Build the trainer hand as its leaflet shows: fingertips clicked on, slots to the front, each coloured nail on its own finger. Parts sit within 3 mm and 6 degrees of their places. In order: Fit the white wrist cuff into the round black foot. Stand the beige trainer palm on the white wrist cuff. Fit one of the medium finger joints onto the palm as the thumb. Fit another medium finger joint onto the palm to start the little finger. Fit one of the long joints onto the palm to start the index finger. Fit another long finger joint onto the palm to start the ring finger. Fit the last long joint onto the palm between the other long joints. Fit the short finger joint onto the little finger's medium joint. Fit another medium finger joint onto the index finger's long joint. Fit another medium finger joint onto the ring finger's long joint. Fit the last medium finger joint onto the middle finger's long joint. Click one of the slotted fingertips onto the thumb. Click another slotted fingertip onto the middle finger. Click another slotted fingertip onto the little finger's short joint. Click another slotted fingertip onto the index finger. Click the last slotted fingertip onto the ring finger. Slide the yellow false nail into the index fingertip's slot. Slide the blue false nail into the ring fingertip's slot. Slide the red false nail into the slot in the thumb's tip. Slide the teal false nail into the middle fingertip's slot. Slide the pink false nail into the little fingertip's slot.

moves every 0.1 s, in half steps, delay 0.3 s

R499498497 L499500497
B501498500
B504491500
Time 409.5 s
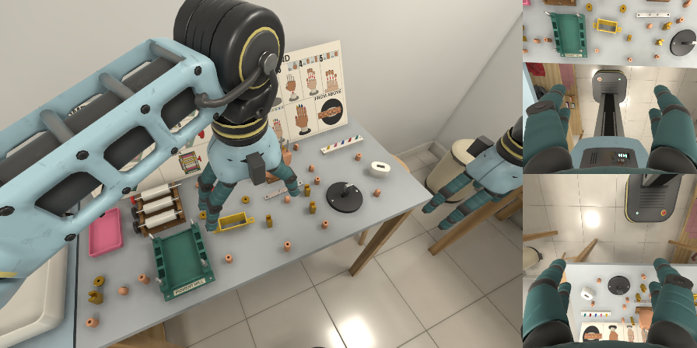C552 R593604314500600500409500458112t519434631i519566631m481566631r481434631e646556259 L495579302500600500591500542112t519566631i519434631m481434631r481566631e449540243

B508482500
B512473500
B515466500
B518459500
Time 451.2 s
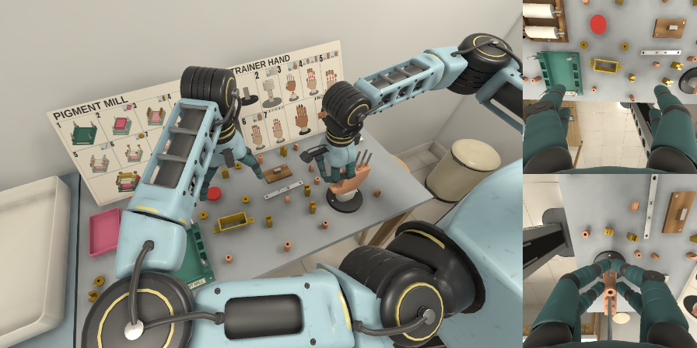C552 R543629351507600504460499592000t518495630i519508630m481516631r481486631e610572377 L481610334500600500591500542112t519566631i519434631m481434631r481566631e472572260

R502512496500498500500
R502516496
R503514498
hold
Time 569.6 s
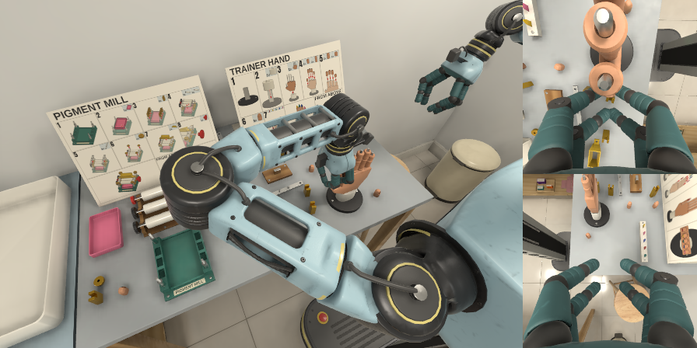C552 R613610396454587480460500591026t518479631i519521631m481521631r481479631e698583365 L544633351509599508541503409010t519513630i519486630m481495630r481505630e479571300

hold
L498502497503500498500
L496506495503500495500t500487495i500524487m500521487r500479487
Lt500495499i500509497m500507497r500492497
Lt500501500i500499500m500499500r500501500
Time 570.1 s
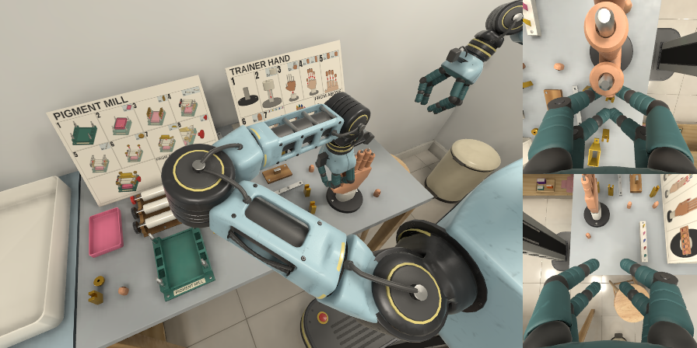C552 R613610396454587480460500591026t518479631i519521631m481521631r481479631e698583365 L544633351509599507541503409011t519513630i519486630m481495630r481505630e479571300

Lt500503500i500497500m500497500r500503500
Lt500505500i500495500m500495500r500505500
Lt500508500i500492500m500488500r500513500
Lt500505500
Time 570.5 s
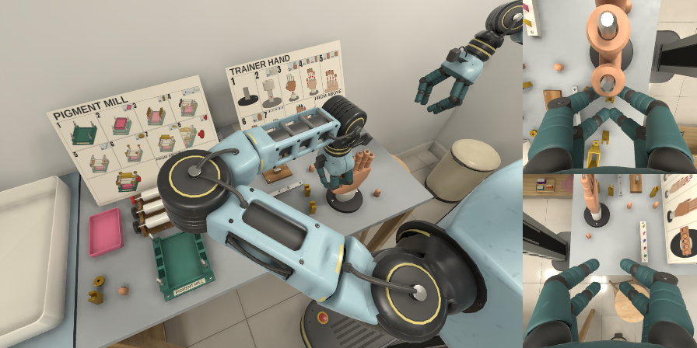C552 R612610396454587480460500591026t518479631i519521631m481521631r481479631e698583365 L544634351511599508541503409012t519514631i519485630m481494630r481505630e478572299

L498500497t500502500i500499500m500491500r500510500
L498496497
L499480498
L499456498m500499501
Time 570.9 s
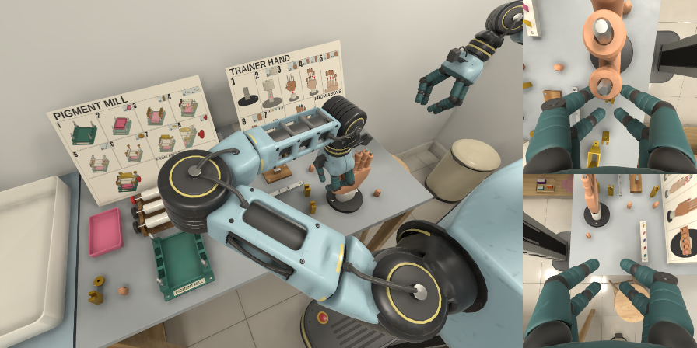C552 R613610396454587480460500591026t518479631i519521631m481521631r481479631e698583365 L544634351511599508541503409027t519521631i519478631m481484630r481516631e478572298

L499420498e505464491
L500392500500498500500
L499382511498486501500
L496392524497472502500
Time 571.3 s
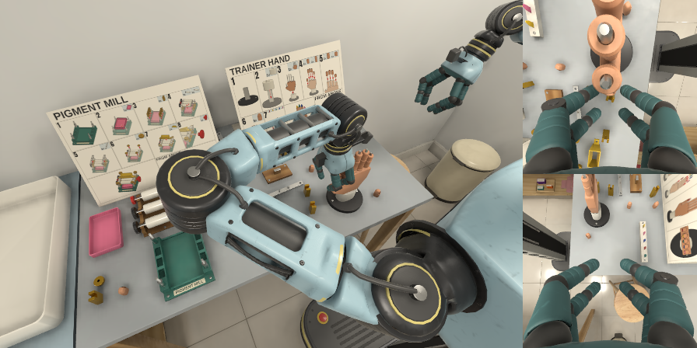C552 R612610396454587480460500591026t518479631i519521631m481521631r481479631e698583365 L543631351511599508541503409026t519521631i519479631m481480631r481521631e478571298

L494426538495462504500
L492462545495454504500
L491500547495452504500
L491524547495450504500e524488534
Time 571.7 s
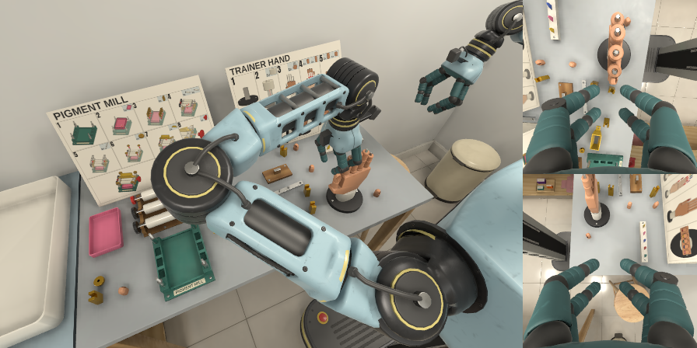C552 R612610396454587480460500591026t518479631i519521631m481521631r481479631e698583365 L543614352510599509547503412025t519521631i519479631m481479631r481521631e480563297

L491540547495450504500e524496537
L491548547495450504500
L490558549495450504500
L490568549495450504500
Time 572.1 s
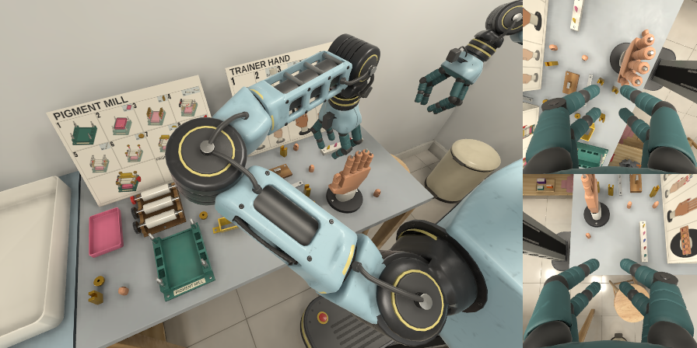C552 R612610396454587480460500591026t518479631i519521631m481521631r481479631e698583365 L542611360506600507568501427025t519521631i519479631m481479631r481521631e484560303

L490586549497450502500
L491602547497450502500
L491616547496450501500
L491622547496450501500
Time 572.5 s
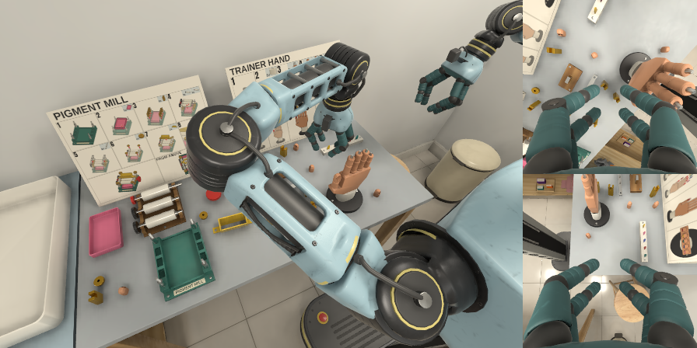C552 R613610396454587480460500591026t518479631i519521631m481521631r481479631e698583365 L540620368502600504586500448025t519521631i519479631m481479631r481521631e488561309

L492620542497456500500
L493610533498464501500e526546536
L495590519500476500500
L497564510
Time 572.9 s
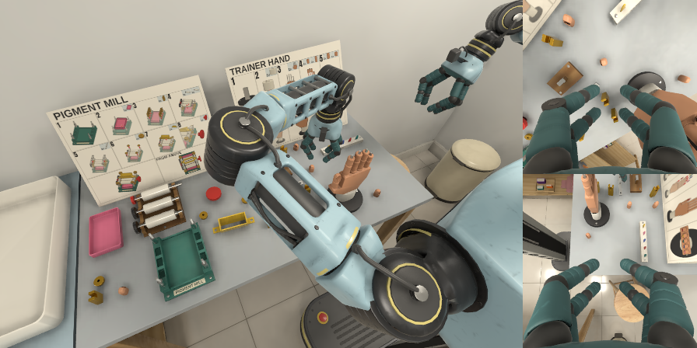C552 R613610396454587480460500591026t518479631i519521631m481521631r481479631e698583365 L539637377501600501597500474025t519521631i519479631m481479631r481521631e492569317

L498538501
hold
hold
hold
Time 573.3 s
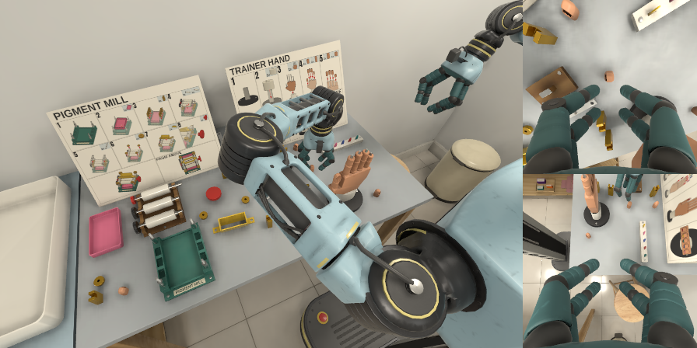C552 R613610396454587480460500591026t518479631i519521631m481521631r481479631e698583365 L538652381500600499599500489025t519521631i519479631m481479631r481521631e495575322

L499500498
hold
L499506498500498500500
L500518500500494500500
L500530500500490500500
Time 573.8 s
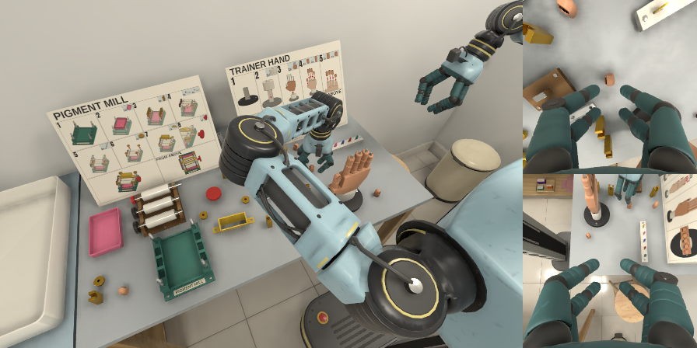C552 R613610396454587480460500591026t518479631i519521631m481521631r481479631e698583365 L538655381500600500600500491025t519521631i519479631m481479631r481521631e495576322

L500538500
L500540497501494502500
L500536497
L500526497
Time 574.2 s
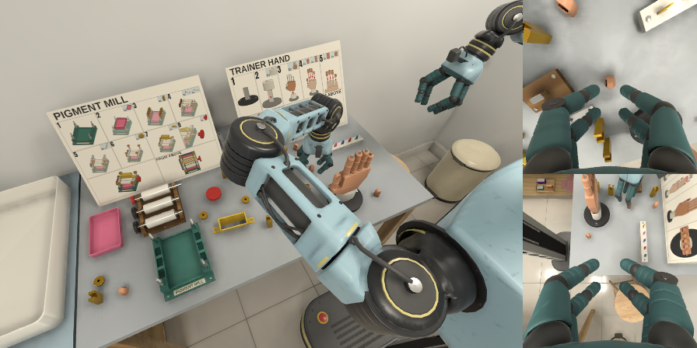C552 R613610396454587480460500591026t518479631i519521631m481521631r481479631e698583365 L538657382500600500600500493025t519521631i519479631m481479631r481521631e496578323

hold
L499506498
hold
Lt500496501i500504501m500506500r500496501
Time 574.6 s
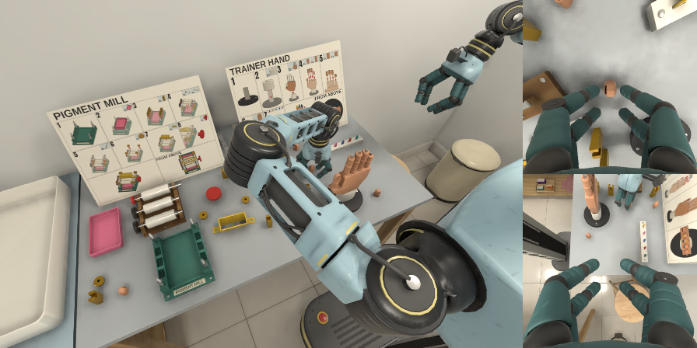C552 R613610396454587480460500591026t518479631i519521631m481521631r481479631e698583365 L538664382500600500600500496025t519521631i519479631m481479631r481521631e497580324

hold
Lt500496500i500504500m500506499r500496500
Lt500494500i500505500m500506500r500494500
Lt500494500i500505500m500505500r500494500
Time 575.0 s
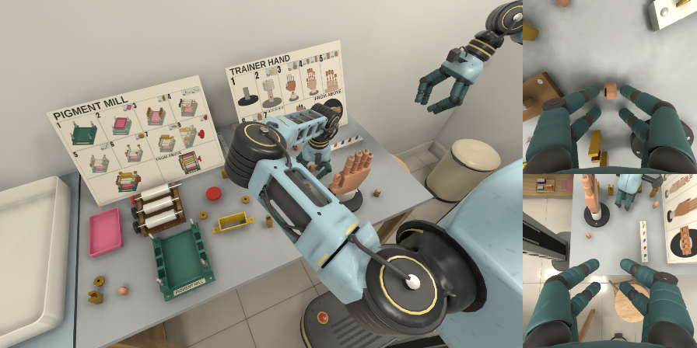C552 R613610396454587480460500591026t518479631i519521631m481521631r481479631e698583365 L538664382500600500600500496024t519520631i519480631m481480631r481520631e497581324

Lt500495500i500505500m500505500r500494500
Lt500501500i500500499m500505500r500494500
Lt500501499i500500499m500505500r500494500
Lm500505500r500494500
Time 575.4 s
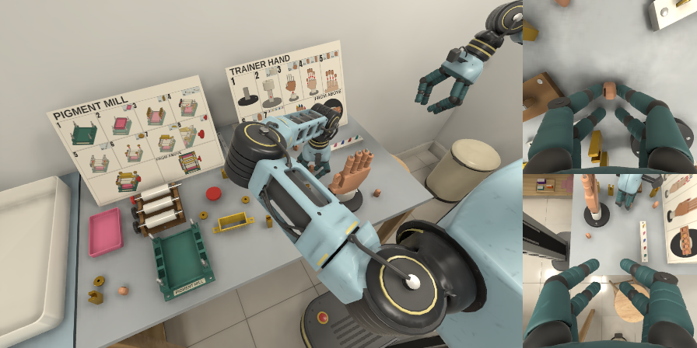C552 R613610396454587480460500591026t518479631i519521631m481521631r481479631e698583365 L538664382500600500600500496014t519514632i519484632m481488631r481514631e497581324

Lt500497499i500503499m500501499r500498499
Lt500489497i500514495m500511494r500488494
Lt500482492i500525488m500522486r500478486
Lt500479489i500532482m500528481r500472481
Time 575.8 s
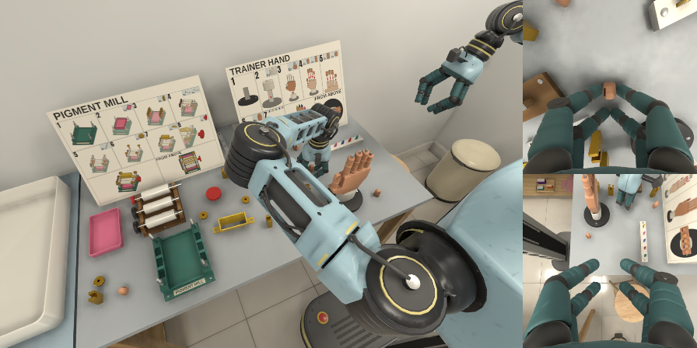C552 R613610396454587480460500591026t518479631i519521631m481521631r481479631e698583365 L538664382500600500600500496016t519515631i519483631m481493631r481508632e497581324

Lm500527482
Lt500481491i500532482
Lt500482491
hold
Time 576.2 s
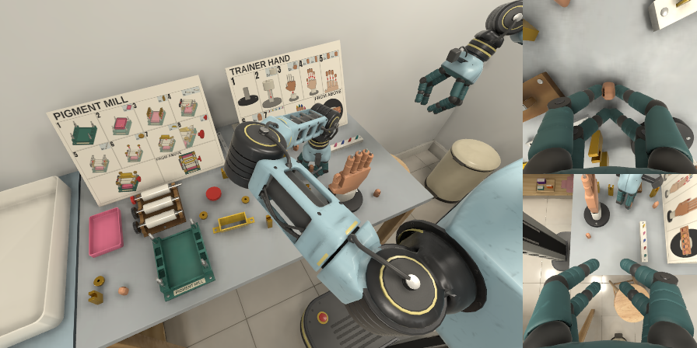C552 R613610396454587480460500591026t518479631i519521631m481521631r481479631e698583365 L538664382500600500600500496011t519511630i519484631m481495630r481505630e497581324

hold
L500482497
L500466497
L499456498
L498458497
L499470496
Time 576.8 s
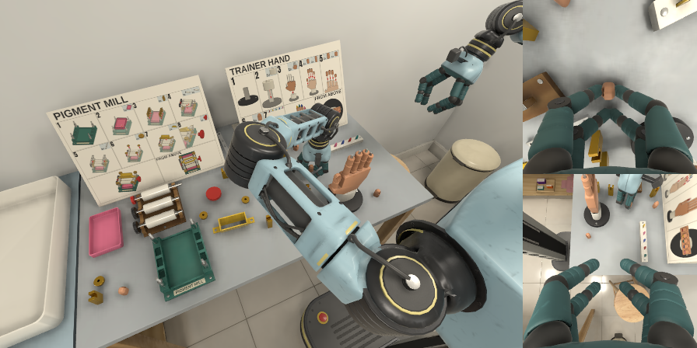C552 R613610396454587480460500591026t518479631i519521631m481521631r481479631e698583365 L538664382500600500600500496010t519511630i519485631m481495630r481505630e497581324

hold
hold
L499498498
hold
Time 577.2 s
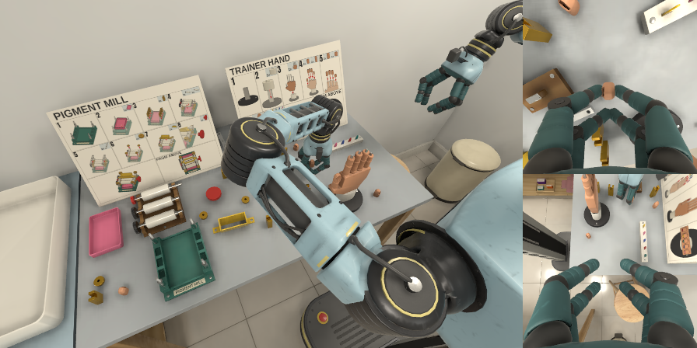C552 R613610396454587480460500591026t518479631i519521631m481521631r481479631e698583365 L538658382500600500600500496010t519511630i519485631m481495630r481505630e496578323

hold
L505484493500488500500
L510464487500474500500
L520434480500452500500
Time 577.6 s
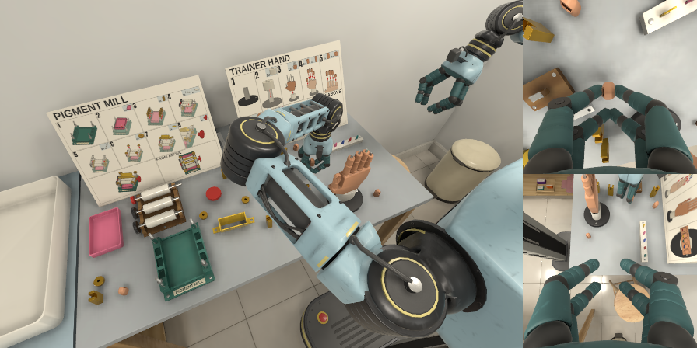C552 R613610396454587480460500591026t518479631i519521631m481521631r481479631e698583365 L538657382500600500600500496010t519511630i519485631m481495630r481505630e496577323

L525410473500436500500
L529394469498422501500
L532386467498416501500i500533481e509432485
L534384466498412501500
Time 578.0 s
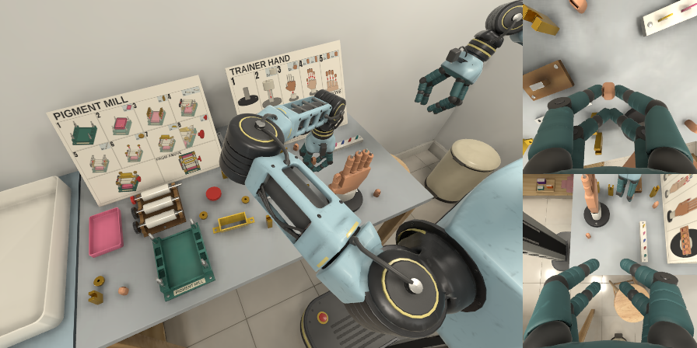C552 R613610396454587480460500591026t518479631i519521631m481521631r481479631e698583365 L540652381500600500600500508010t519511630i519485631m481495630r481505630e495575322

L536382464498412501500
L536380464498412501500
L536382464497412502500
L536392464497412502500
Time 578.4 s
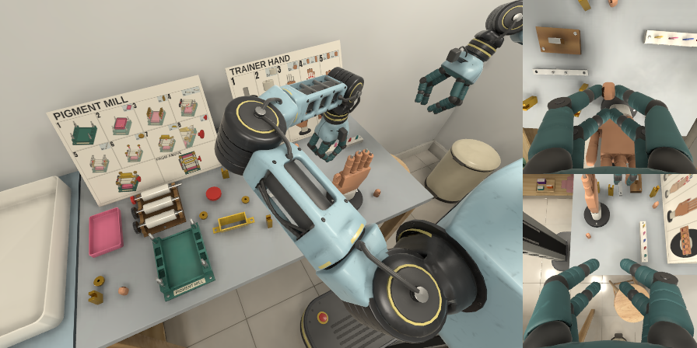C552 R613610396454587480460500591026t518479631i519521631m481521631r481479631e698583365 L545635376499600500586501550010t519511630i519485631m481495630r481505630e496564319

L536406464496410501500e526440482
L536432464497410500500
L534454466497410500500
L533472464497412500500
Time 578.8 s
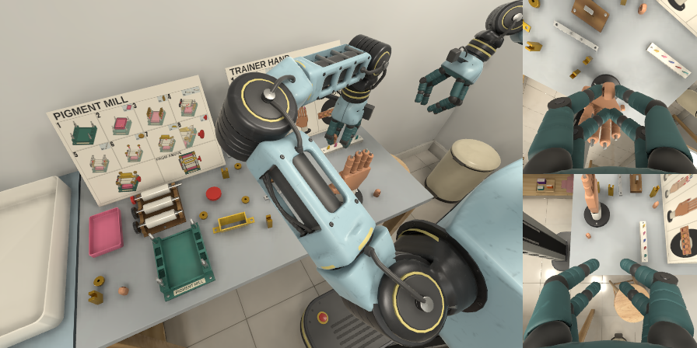C552 R613610396454587480460500591026t518479631i519521631m481521631r481479631e698583365 L551616371498600499552502585010t519511630i519485631m481495630r481505630e499554316

L533482464497414500500
L532490467497420500500
L528496471497428500500
L521508478497446500500
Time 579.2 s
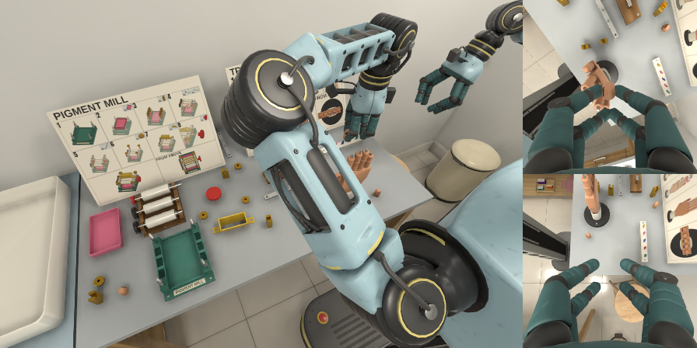C552 R613610396454587480460500591026t518479631i519521631m481521631r481479631e698583365 L556607365499600498505503600010t519511630i519485631m481495630r481505630e502546313

L512516486499466498500
L505514491499482498500
L501508494
hold
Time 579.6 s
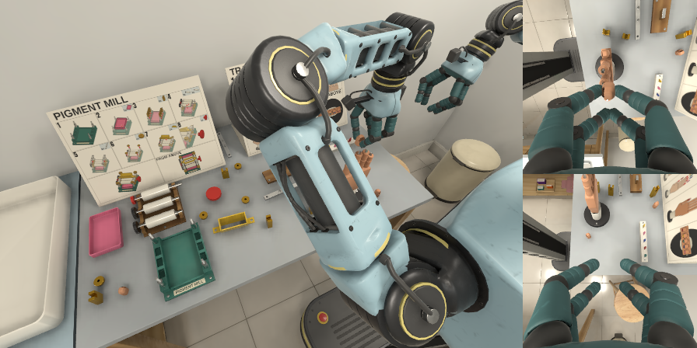C552 R613610396454587480460500591026t518479631i519521631m481521631r481479631e698583365 L561606361500600496468504595010t519511630i519485631m481495630r481505630e505542312

hold
hold
L499506496500498500500t500483492i500533480
L499512496
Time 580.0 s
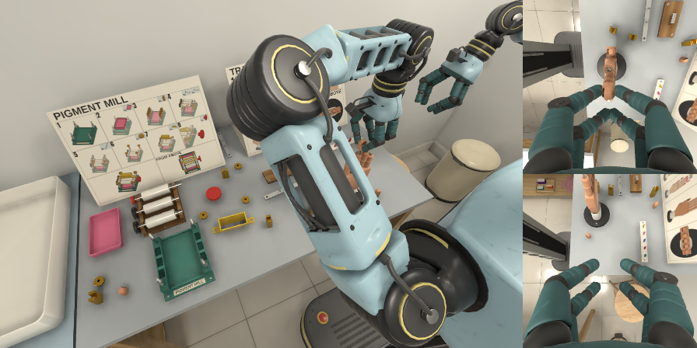C552 R613610396454587480460500591026t518479631i519521631m481521631r481479631e698583365 L562608360501600496457505590010t519511630i519485631m481495630r481505630e505542312

L499518496e507498502
L500518497e505500503
L500518497
L500518497
L498520497
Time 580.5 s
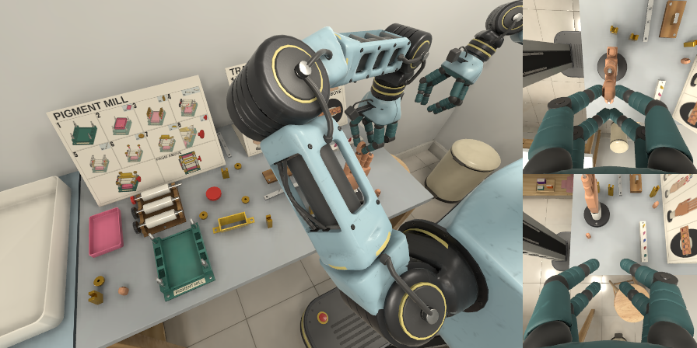C552 R613610396454587480460500591026t518479631i519521631m481521631r481479631e698583365 L562610360501600495456505590010t519512630i519485631m481495630r481505630e505542312

L499522498
hold
L499514498
hold
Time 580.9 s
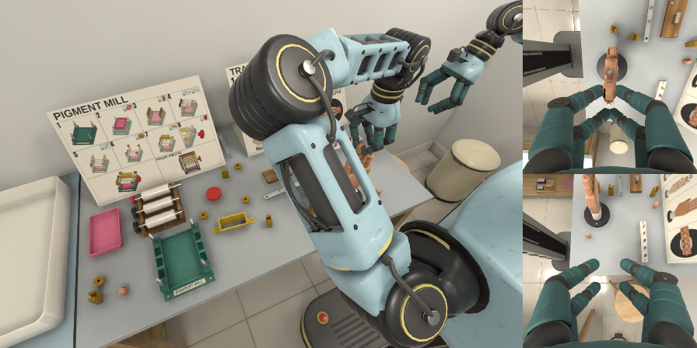C552 R613610396454587480460500591026t518479631i519521631m481521631r481479631e698583365 L562612360501600495456504590010t519512630i519486630m481495630r481505630e506542312

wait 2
L499504498
L499498498
L499494498
L498490497
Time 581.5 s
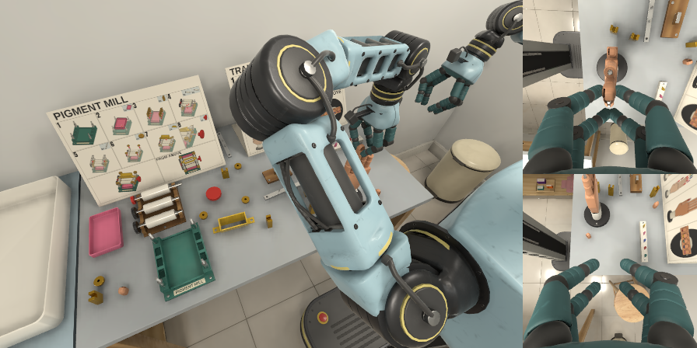C552 R613610396454587480460500591026t518479631i519521631m481521631r481479631e698583365 L562613360500600495456504590010t519512630i519486630m481495630r481505630e506543313

L499490496
hold
hold
hold
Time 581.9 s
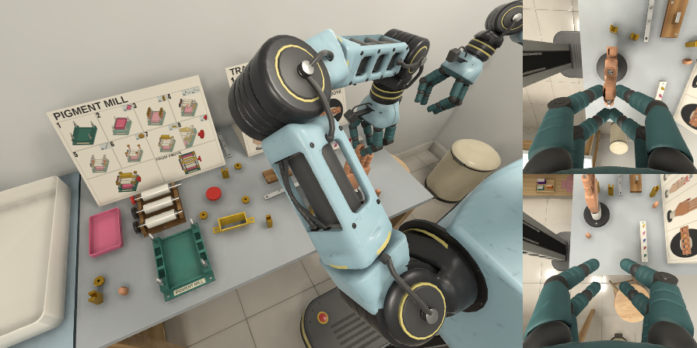C552 R612610396454587480460500591026t518479631i519521631m481521631r481479631e698583365 L562612360501600495456505590010t519513630i519486630m481495630r481505630e506543312

hold
L499500498
L499504498t500485494i500524488m500521488r500480488
Lt500495499i500509497m500507497r500493497
Lt500501500i500499500m500499500r500501500
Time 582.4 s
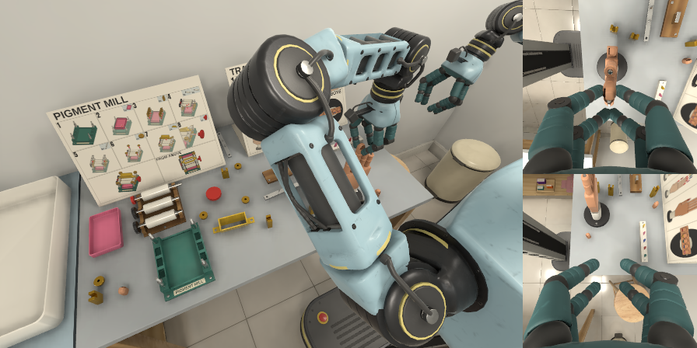C552 R613610396454587480460500591026t518479631i519521631m481521631r481479631e698583365 L562611360501600496456504590010t519513630i519486630m481495630r481505630e505542312

Lt500503500i500497500m500497500r500503500
Lt500505500i500496500m500495500r500505500
Lt500509499i500492499m500488500r500512500
Lt500505500i500493500m500488501r500512501
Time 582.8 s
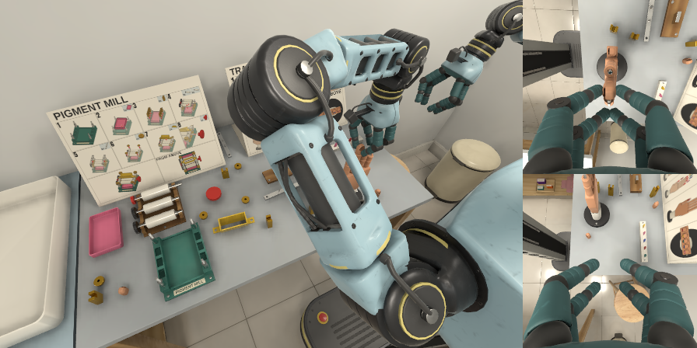C552 R613610396454587480460500591026t518479631i519521631m481521631r481479631e698583365 L562612360501600496456505590014t519514631i519484631m481493630r481507630e505543312

Li500496500
L499496496i500502501
L499480496m500497500
L497462500501502502500i500502500
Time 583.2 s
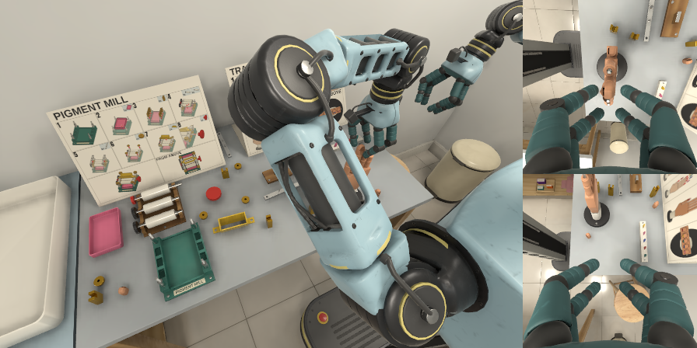C552 R613610396454587480460500591026t518479631i519521631m481521631r481479631e698583365 L562612360501600495456505590028t519521631i519477630m481483631r481517631e505543312

L488448514501510502500i500501500m500499500r500501500
L478446530501522502500
L466472547500534500500
L459504558502542499500i500501500r500499500
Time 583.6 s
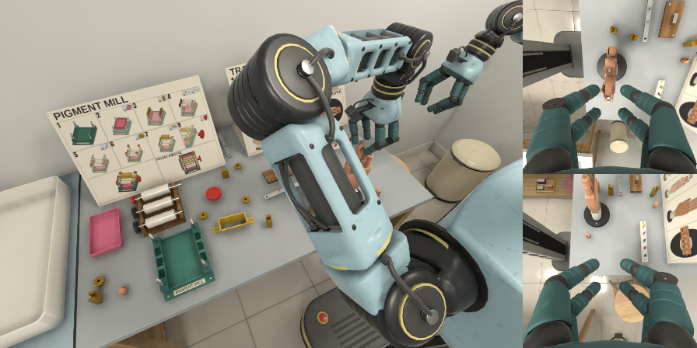C552 R613610396454587480460500591026t518479631i519521631m481521631r481479631e698583365 L562608360501600496457504590026t519521631i519479631m481479631r481520631e505542312

L455540566503546500500t500495499i500507498m500507498r500492498
L453564567503548500500t500499500i500501500m500501500r500499500
L453576567503548500500t500494498i500509497m500509497r500491497
L453582567503550500500t500501501i500498501m500498501r500503501
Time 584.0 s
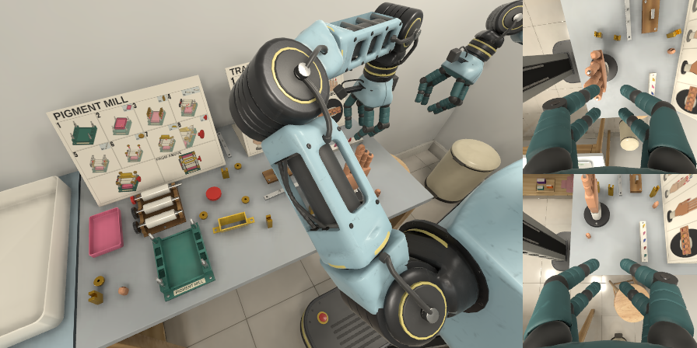C552 R613610396454587480460500591026t518479631i519521631m481521631r481479631e698583365 L557605368500600496474504597025t519521631i519480631m481479631r481520631e505544313

L452584568504550499500t500501501m500498501r500503501
L452584568506550501500
L452584568506548501500
L452584568506548501500
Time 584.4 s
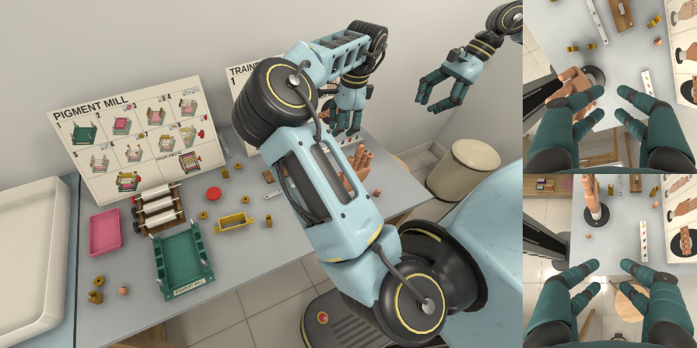C552 R613610396454587480460500591026t518479631i519521631m481521631r481479631e698583365 L550616380500600496501504600017t519518631i519484630m481484630r481516630e504552319

L452584568504548499500
L453584567504550499500
L453584567504550499500
L453582567504548499500
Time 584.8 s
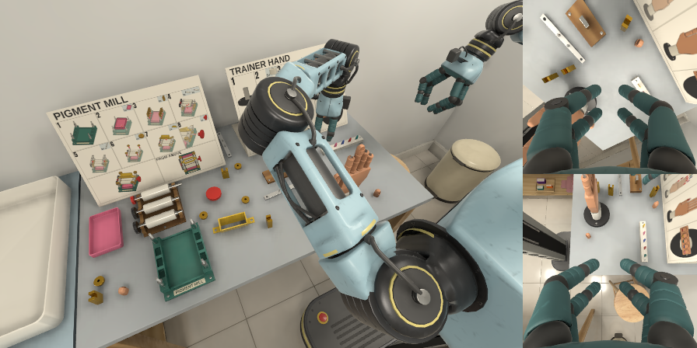C552 R613610396454587480460500591026t518479631i519521631m481521631r481479631e698583365 L543628390499600497525503597022t519519631i519481631m481481631r481519631e505562325

L460582559504544499500
L465578550504536499500
L477568533506524501500
L486552518504514502500
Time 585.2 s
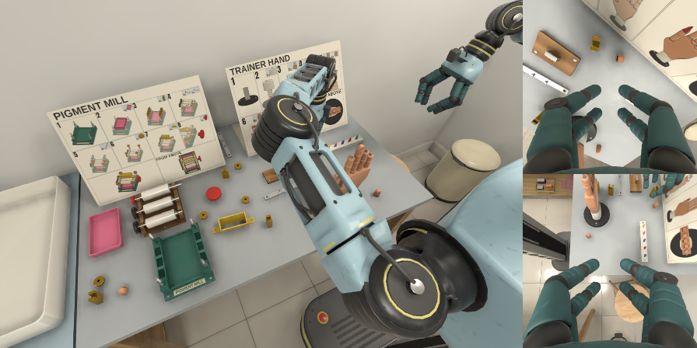C552 R613610396454587480460500591026t518479631i519521631m481521631r481479631e698583365 L535643403500600498553501585022t519519631i519481631m481481631r481519631e509573331

L494532505
L497516500
hold
hold
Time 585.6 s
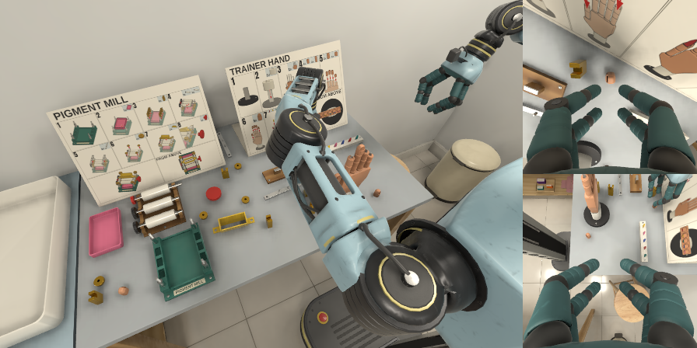C552 R613610396454587480460500591026t518479631i519521631m481521631r481479631e698583365 L531654408500600499564500577022t519519631i519481631m481481631r481519631e515583335

hold
L500512497502498499500
L500526497502496499500
L500536497
L500540497500496500500
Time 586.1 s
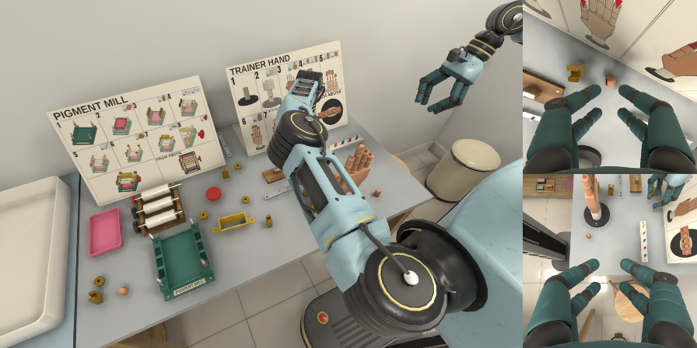C552 R613610396454587480460500591026t518479631i519521631m481521631r481479631e698583365 L531655409500600500564500577022t519519631i519481631m481481631r481519631e516584335

L500538497
L500532497
L499520496
L499510496
